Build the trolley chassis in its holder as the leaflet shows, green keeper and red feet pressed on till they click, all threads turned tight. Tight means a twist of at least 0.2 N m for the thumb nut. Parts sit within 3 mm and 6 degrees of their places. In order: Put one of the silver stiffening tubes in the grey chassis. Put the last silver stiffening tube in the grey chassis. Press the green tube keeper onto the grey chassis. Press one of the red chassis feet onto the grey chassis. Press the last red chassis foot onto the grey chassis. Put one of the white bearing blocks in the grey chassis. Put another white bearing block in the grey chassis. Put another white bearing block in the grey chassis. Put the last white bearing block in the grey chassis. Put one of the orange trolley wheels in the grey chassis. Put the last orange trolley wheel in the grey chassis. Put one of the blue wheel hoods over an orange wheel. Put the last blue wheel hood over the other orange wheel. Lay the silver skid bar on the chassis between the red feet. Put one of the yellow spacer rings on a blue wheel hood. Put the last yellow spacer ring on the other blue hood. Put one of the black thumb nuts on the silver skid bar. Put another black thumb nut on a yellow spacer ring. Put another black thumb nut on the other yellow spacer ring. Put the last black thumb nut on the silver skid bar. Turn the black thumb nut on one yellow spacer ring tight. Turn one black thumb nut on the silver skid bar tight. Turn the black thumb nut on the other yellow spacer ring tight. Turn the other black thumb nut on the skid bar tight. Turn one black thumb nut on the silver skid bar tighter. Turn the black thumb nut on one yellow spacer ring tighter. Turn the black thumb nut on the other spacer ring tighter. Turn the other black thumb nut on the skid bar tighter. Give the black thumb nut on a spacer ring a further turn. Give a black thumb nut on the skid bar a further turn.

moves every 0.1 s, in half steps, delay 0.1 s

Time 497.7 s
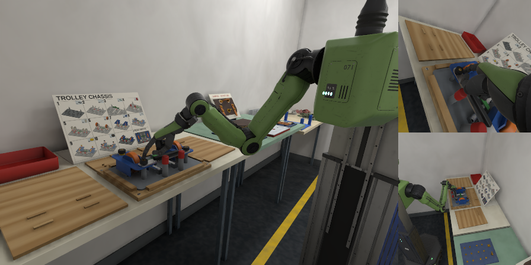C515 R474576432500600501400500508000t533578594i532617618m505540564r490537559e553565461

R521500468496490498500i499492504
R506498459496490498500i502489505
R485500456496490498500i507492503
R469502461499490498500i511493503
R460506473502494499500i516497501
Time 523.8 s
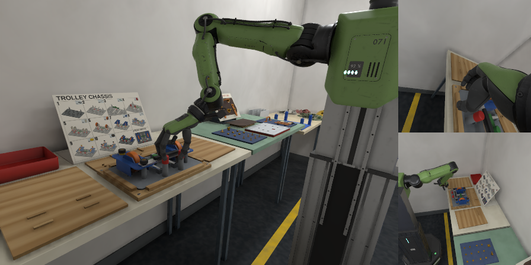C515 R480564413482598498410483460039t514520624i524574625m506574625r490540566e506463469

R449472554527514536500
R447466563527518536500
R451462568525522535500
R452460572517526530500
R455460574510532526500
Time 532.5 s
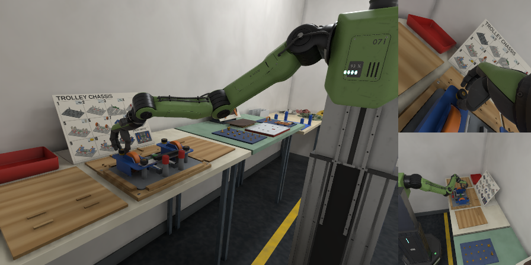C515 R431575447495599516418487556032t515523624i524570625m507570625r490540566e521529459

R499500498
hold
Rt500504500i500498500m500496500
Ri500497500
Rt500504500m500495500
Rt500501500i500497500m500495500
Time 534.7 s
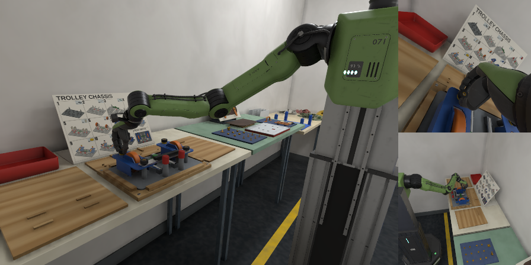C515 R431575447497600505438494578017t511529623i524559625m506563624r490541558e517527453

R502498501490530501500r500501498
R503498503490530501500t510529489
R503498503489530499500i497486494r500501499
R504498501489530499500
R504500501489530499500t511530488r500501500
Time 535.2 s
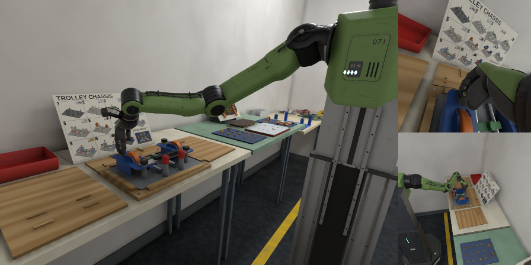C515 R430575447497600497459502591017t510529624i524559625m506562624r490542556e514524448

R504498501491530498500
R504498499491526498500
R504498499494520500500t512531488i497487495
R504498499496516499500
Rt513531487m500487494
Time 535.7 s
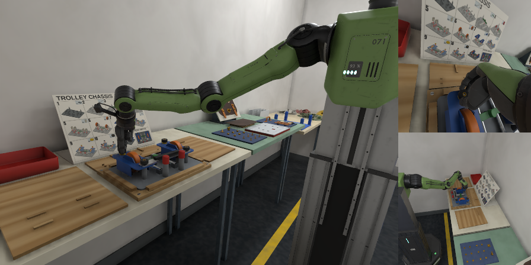C515 R431575447495599491480508598017t510528624i524559625m506562624r490543556e511520444

R503498497498504499500
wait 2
Rt511524492i498490496m499489496
R502500499t504508498i499496499m500496499
R502500499500500500500t500499500i500501500m500501500
Rt500498500i499502500m500502500
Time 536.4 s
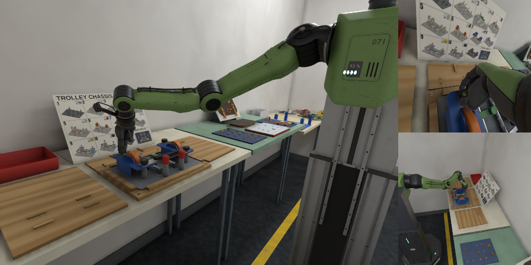C515 R431575447495599490482509598018t511528624i525559625m506563624r490543556e511520444

R501500498t500497500i499504500m500503500
R501500498500496500500t500496500i499504500m500504500
R499500498506478500500t502495500i500509500m500507501r500498504
R499498498513460501500t503497500i500509500m500505501r500497506
R499498496516444499500t503499500i500505500m500502501r500498507
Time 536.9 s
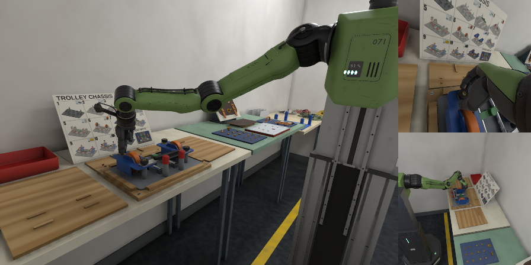C515 R431575447496600493471505596032t511522624i524568625m506570625r490541558e513523447

R500500494520434498500t503501500r500500506
R501500496523436500500i500499500r500500504
R501500496521444500500
R501500496518456499500
R501502496512470499500
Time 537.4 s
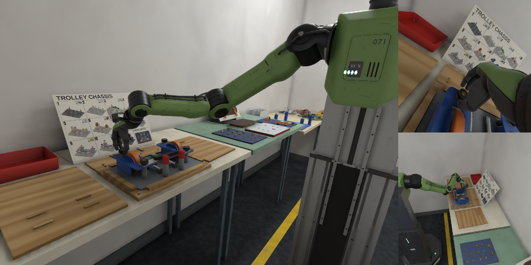C515 R431575447496599511425490565033t515522624i524571625m506571625r490540566e520529458

R499502496506484498500
hold
R499498498500500500500
hold
hold
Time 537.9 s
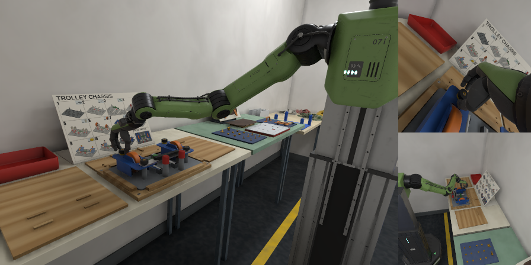C515 R431575446496599515418488557033t515523624i524571625m506571625r490540566e521529458

R500500500
Rt500503500i500496500m500496500
Rt500504500m500495500
Ri500495500m500495500
Rt500503500i500495500m500495500
Rt500498500i500495500m500495500
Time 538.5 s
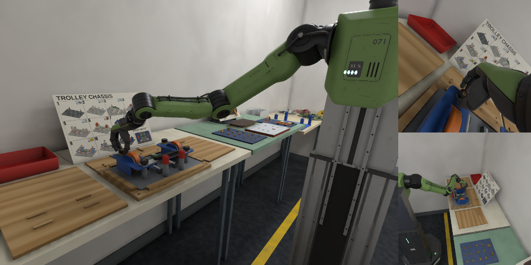C515 R431575446496599515418488557023t515526624i524564625m506565626r490540566e521529458

Ri500495500m500497500
Ri500495500m500500499
Rt500505499i499498499m500496498
Rt501517496i498493497m499491496r500500498
Rt503528491i497488495m499486494r500500497
Rt502523493i498489496m499488495r500500497
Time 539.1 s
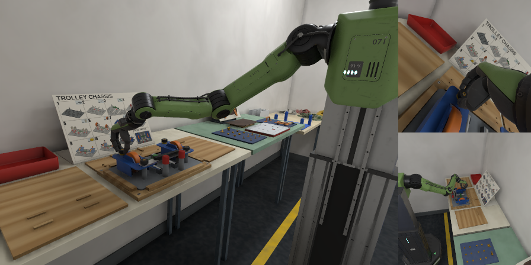C515 R431575446496599515418488557020t515527624i523561625m506563625r490540565e521529458

R502498499498506501500t502520494r500500497
R501498502496510501500r500500497
R501500502494514502500t502522493m500488495r500500497
R502498501492518500500t502521494r500500497
R501498502492520500500r500501497
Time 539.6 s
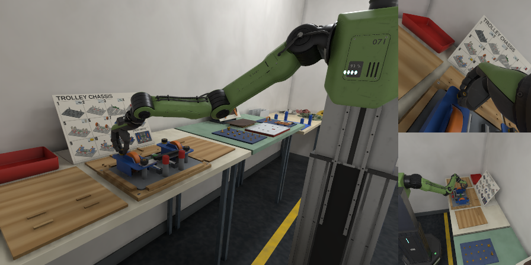C515 R431575446497599511425490565019t514528624i523561625m506563625r490540559e519528456

R501500502492518500500t503523492i498489496m499487494
R502498501494518500500t504527491i498488496m499485494r500501498
R503498503494518500500t506530489i498487495m499484493r500501499
R503500503494520502500
R505500503492520502500r499501499
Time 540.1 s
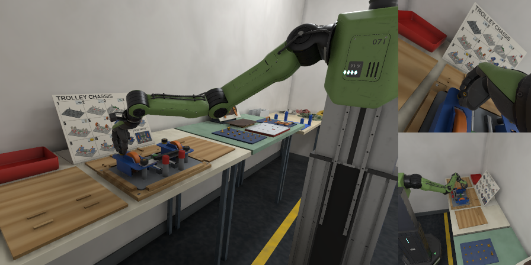C515 R430575446497600505437494578017t512528624i523559624m506562625r490542556e517527453

R505498503494520500500i498489496r499501499
R505500503494520500500
R505500503494520500500
R505498503494520500500t510529488m499483492
R505500503494520500500
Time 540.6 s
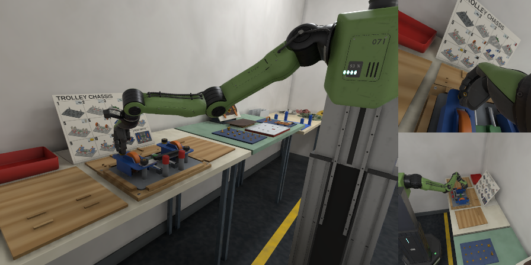C515 R430575447497600500450499587017t510529624i524558624m506563625r489543556e515525450

R507500504494522500500
R507498504493522498500
R507500504493522498500
R507500502493522498500
R507500502494520500500t511529489m500482492
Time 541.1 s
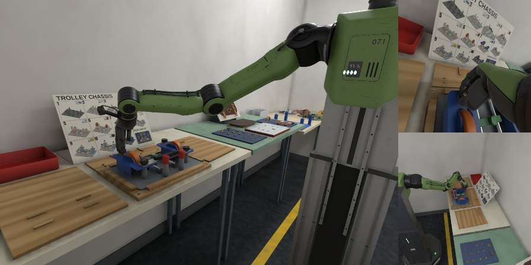C515 R430575447496600494467504594016t511529623i524557624m505563625r489543556e513523446

R507500502496518499500
R509500502495518497500
R507500502495516497500t512529488m498481492
R507500502498514499500
R508500500498508499500
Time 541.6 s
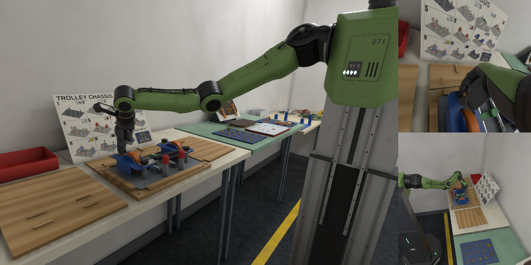C515 R430575447495599491480508598016t511529624i524557624m506563625r489543556e511520444

hold
hold
Rt506516495i499495498m500490496
Rt499500500i500499500m500499500
R506500500t500498500i500501500m500501500
Rt500498500i499502500m500502500
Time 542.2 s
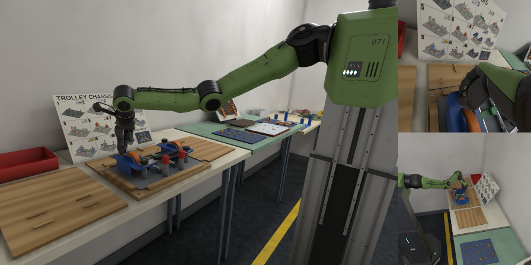C515 R431575447496599490482509598020t512527624i525559625m505565625r489543556e511520444

Rt500497500i499503500m500504500
Rt501493500i500510500m500508500r500499502
Rt502494500i500513500m501507500r501498506
Ri499512500r501498508
Ri499505500
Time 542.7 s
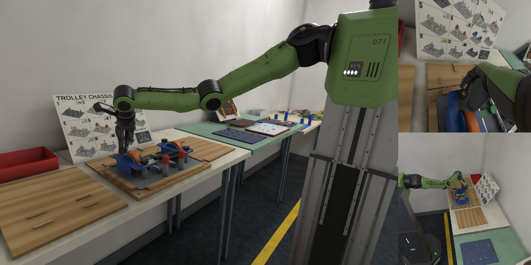C515 R431575447496599490483509598037t514520624i524571625m505573625r490541560e511520444

Ri499500500r500500504
R500490500m501500500
R500472500502502499500t501501500i500499500r500500502
R500470500
R500484500
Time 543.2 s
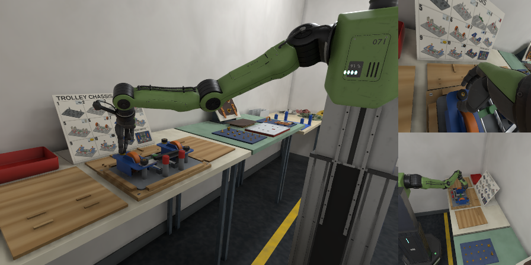C515 R431571447496599491483509598038t514520624i523573625m507573625r490541566e510519444

hold
hold
hold
R502496499
R502484499e499484498
R500470500e499466498
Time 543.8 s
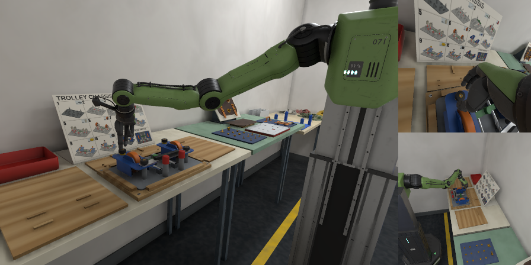C515 R431570447496600491484508598038t515520624i523573625m507573625r490540566e510518444

R500456500e498456499
R502448499e498454501
R502446499e498454501
R502452499e498454499
R500456500e499454498
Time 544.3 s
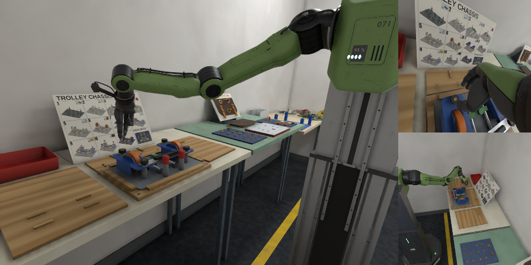C515 R431557447496600491484508598038t515520624i523573625m507573625r490540566e510505444

R500456500e499454498
R502460499e499456498
R502470499e501460498
R502484499
R500496500
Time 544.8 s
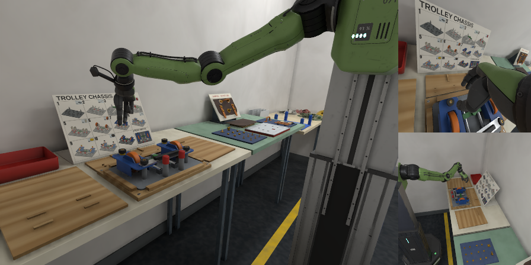C515 R431546447496600491484508598038t515520624i523573625m507573625r490540566e510495444

hold
hold
hold
R488510516505490509500t500499500i500501500m500501500
R474526533510476520500
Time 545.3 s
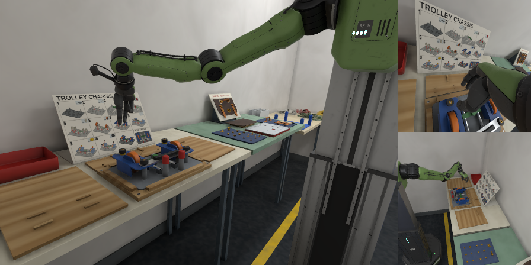C515 R431547447495599491483508598038t515520624i523573625m507573625r490540566e511496446

R469534544514466525500
R468534549514462527500
R474532547514458527500
R481528543515456525500
R488524539514454521500
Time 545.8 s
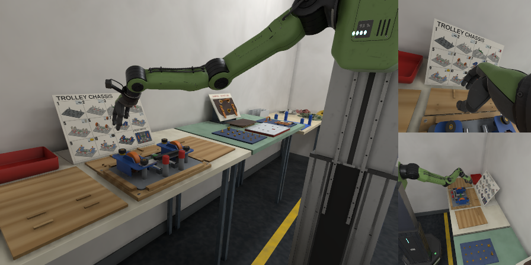C515 R422556461472596499447486584039t515520624i523574625m507574625r490540566e520503461

R493518540514454519500
R500514537513454517500
R506512534513452515500
R513508532513450511500
R519504530514450506500
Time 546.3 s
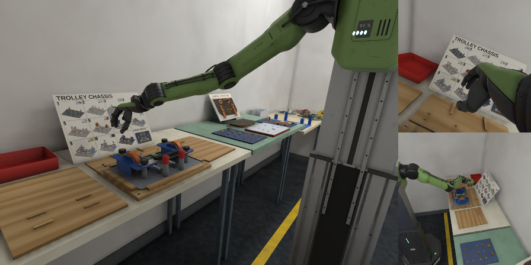C515 R422560471460592496420467549039t515520624i523574625m507574625r490540566e529500480

R525502528513450502500
R530502525513450501500
R536502523513450496500
R542502523512452492500
R548500522511452488500
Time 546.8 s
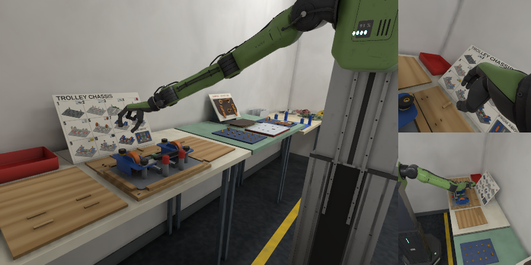C515 R430561477464593490407464507039t515520624i523574625m507574625r490540566e532487494

R552500520511452487500
R556500519510452483500
R559500518511452480500
R563498517510454478500
R567496516509456474500
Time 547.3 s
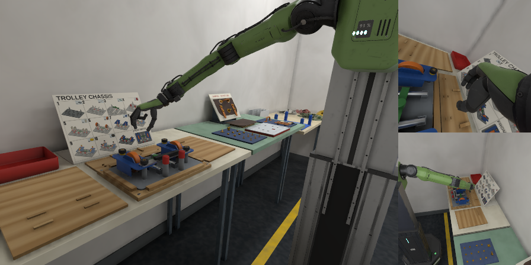C515 R445561482483598488410480461039t515520624i523574625m507574625r490541566e530473499

R569492515509456472500
R568496514509460472500
R559516510511478480500
R546538508512496492500
R526540503509508504500
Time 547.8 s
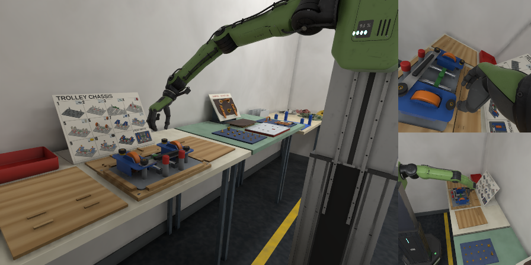C515 R463564486507600495424502435039t515520624i523574625m507574625r490541566e528465499

R511532501507514508500
R502516499
R499506498501504502500
hold
R499500498
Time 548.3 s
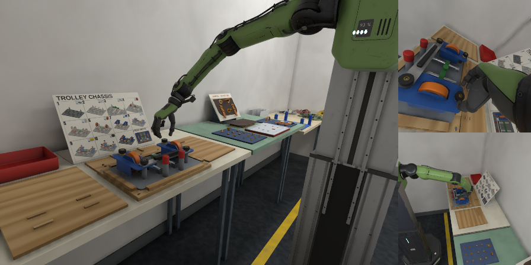C515 R465570487503600499420502441039t515520624i523574625m507574625r490541566e530468500

R500498500
hold
hold
hold
R501510502502500508500t500502500m500499500
R502522501504500513500t501512499i500495500m499494499r500500498
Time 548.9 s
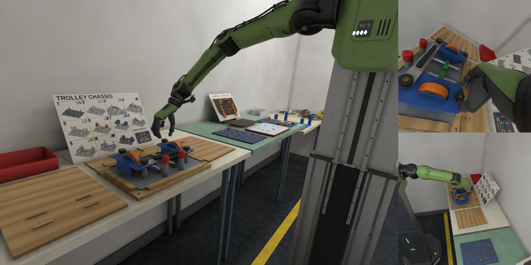C515 R465570487501600499420501440039t515520624i523574625m507574625r490541566e531469500

R504524501502500514500t500502500i500499500m500498500r500499500
R502520501501500512500t501512498i500493499m500493498r500500498
R502512499t500496501i500500501m500501501r500500501
Ri500500501
Rt500493501m500503501
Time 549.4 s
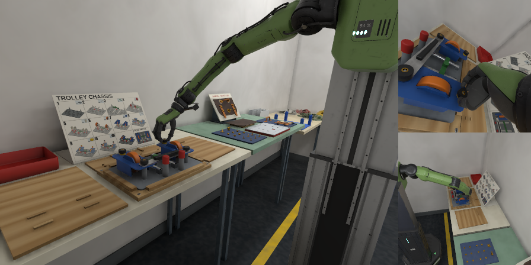C515 R466575487493600501420495440031t515525624i523571626m506570625r490540565e535475502

hold
R500500500t500499500
hold
Rt500504500i500495500m500496500
Rt500505500i500494500m500495500
Ri500494500m500495500
